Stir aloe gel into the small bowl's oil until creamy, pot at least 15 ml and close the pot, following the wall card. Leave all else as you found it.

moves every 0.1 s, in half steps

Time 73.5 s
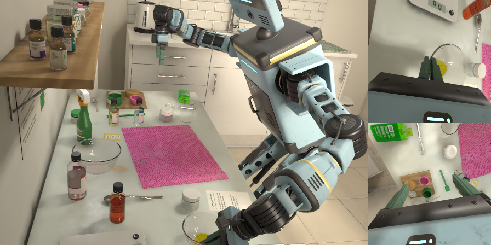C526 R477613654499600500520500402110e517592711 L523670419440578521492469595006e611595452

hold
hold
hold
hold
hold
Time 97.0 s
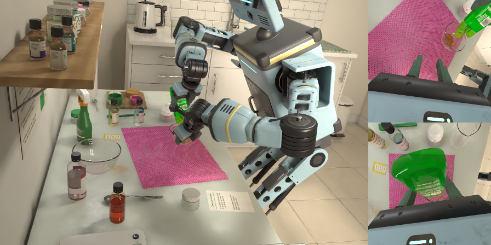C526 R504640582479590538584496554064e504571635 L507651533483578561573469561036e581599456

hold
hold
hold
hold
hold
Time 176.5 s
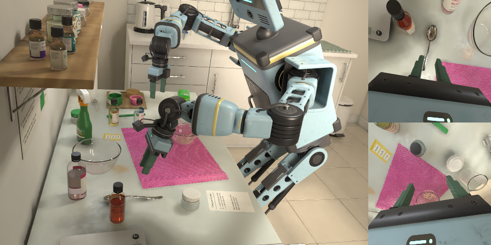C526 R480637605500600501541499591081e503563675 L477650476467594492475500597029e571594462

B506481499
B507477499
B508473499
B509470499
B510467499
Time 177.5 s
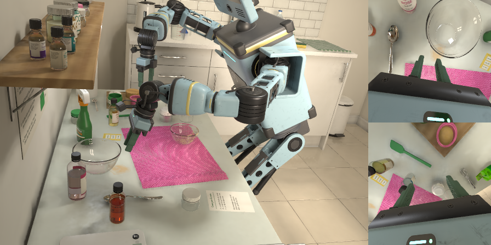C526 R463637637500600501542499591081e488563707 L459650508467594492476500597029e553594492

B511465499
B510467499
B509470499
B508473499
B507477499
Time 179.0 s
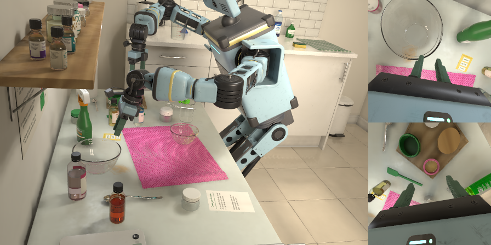C526 R451637661500600501542499591081e476563730 L447650532467594492477500597029e540594516

hold
R500536507
R501570513
R501586516e490538504
R500578514498500501500e492534503
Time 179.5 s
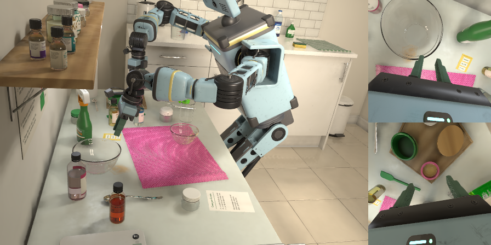C526 R451649663500600501542499591081e475569731 L447650532467594492477500597029e540594516

R501548509
hold
hold
hold
hold
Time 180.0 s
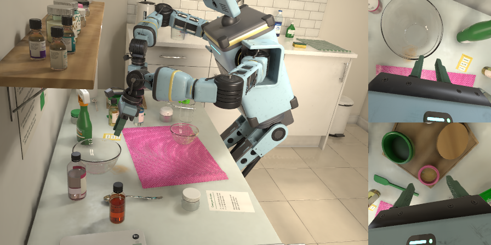C526 R451655664500600500542500591081e474572732 L447650532467594492477500597029e540594516

hold
hold
R497498499
hold
hold
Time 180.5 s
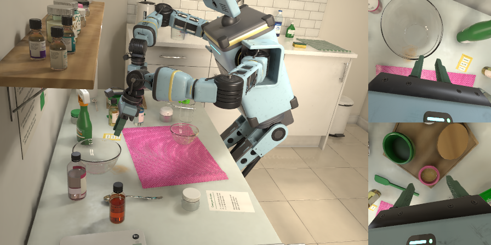C526 R451655664500600500542500591081e474572732 L447650532467594492477500597029e540594516

hold
R503526498500502500500
R504550495
R502552496
R501538497
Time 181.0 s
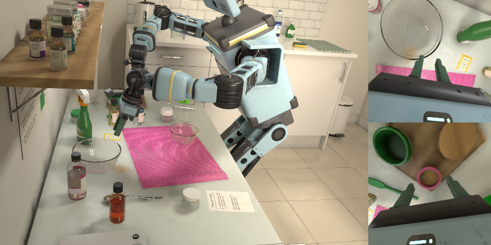C526 R451663663500600500543500590081e473577730 L447650532467594492477500597029e540594516

R502526499e497508492
R500518500
R500510500
R500506500
hold
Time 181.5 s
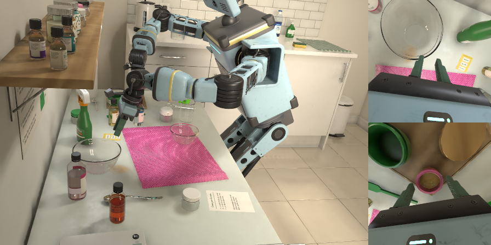C526 R451668663500600500543500590081e472579729 L447650532467594492477500597029e540594516

R500500500500500500497
R500500500500500500497
R500500500500500500497
hold
R500500500500500500497
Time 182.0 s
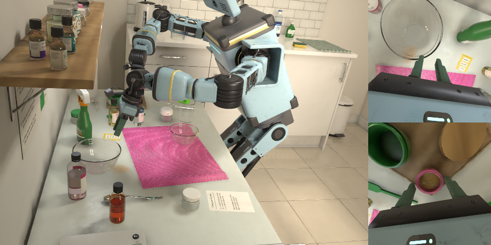C526 R451668663500600500543500590075e472579729 L447650532467594492477500597029e540594516

hold
R500500500500500500497
hold
R500500500500500500497
hold
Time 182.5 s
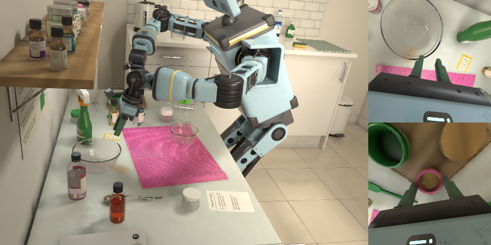C526 R451668663500600500543500590067e472579729 L447650532467594492477500597029e540594516

R500500500500500500497
hold
R500500500500500500497
R500500500500500500497
R500500500500500500497
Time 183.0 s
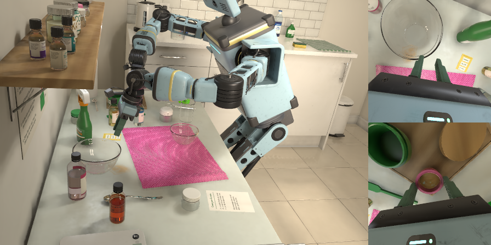C526 R451668663500600500543500590066e472579729 L447650532467594492477500597029e540594516

R500500500500500500497
R500500500500500500497
R500494500500500500497
R500472500500500500497
R499450498500500500497
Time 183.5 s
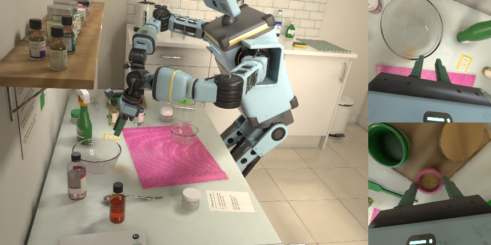C526 R451665663500600500543500590066e473577729 L447650532467594492477500597029e540594516

R494438499500500500497
R483438496500500500497e507468503
R457458492500500500497e500484486
R439480489500500500497e493502471
R457494492502500499497
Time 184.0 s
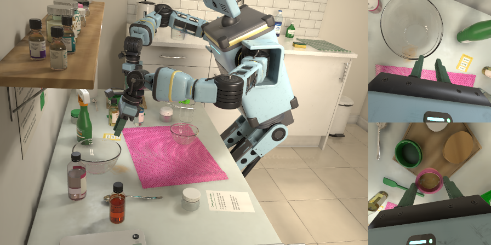C526 R443653661500600500543500590066e473573728 L447650532467594492477500597029e540594516

R483496496500500500497
R501502502500500500497
R501500502499500503497
R500500500501500502497
R494500499500500500497
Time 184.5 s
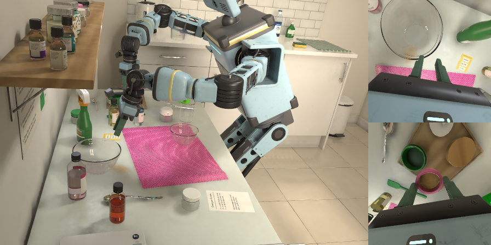C526 R441652661500600500543500590066e473573727 L447650532467594492477500597029e540594516

R472502497
R450504496500500500497
R442504494500500500497
R446504494500500500497
R462506496500500500497
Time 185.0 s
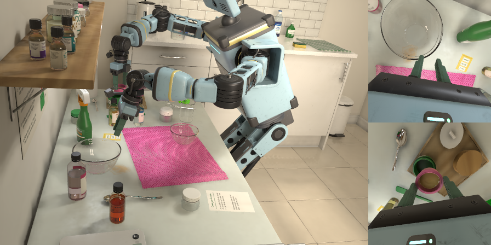C526 R429653660500600500543500590066e471578721 L447650532467594492477500597029e540594516

R477508498
R486510500
R490514499e499506491
R494516499500500500497e499504491
R499516498
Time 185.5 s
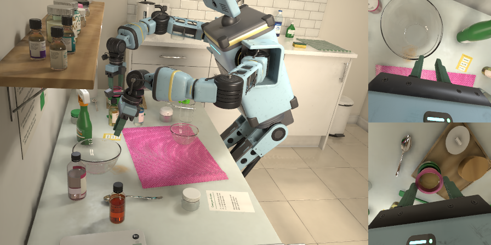C526 R425656659500600500543500590066e471580717 L447650532467594492477500597029e540594516

R500524500
R501530502
R501532502
R500530500500500500497
R499518498
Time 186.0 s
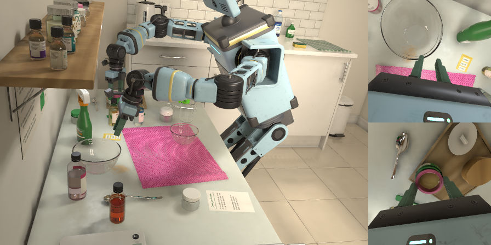C526 R425664659500600500543500590066e471585716 L447650532467594492477500597029e540594516

R500504500500500500497
R500502500500500500497
R500502500
hold
R500502500500500500515
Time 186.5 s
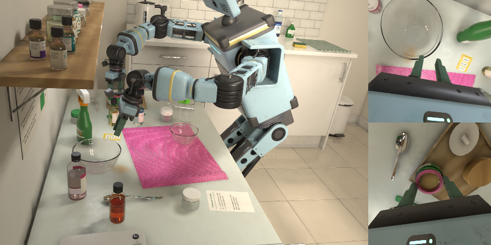C526 R425664659500600500543500590066e471585717 L447650532467594492477500597029e540594516

hold
hold
hold
R501496502500502500496
R499476506500512500500
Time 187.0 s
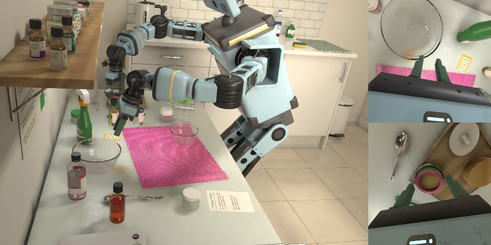C526 R425665659500600500544500590078e471585717 L447650532467594492477500597029e540594516

R498458511500528500497e501470509
R497466518500546500500e502472515
R496484524500560500497e502480515
R494496528500568500500
R494498528501570502497
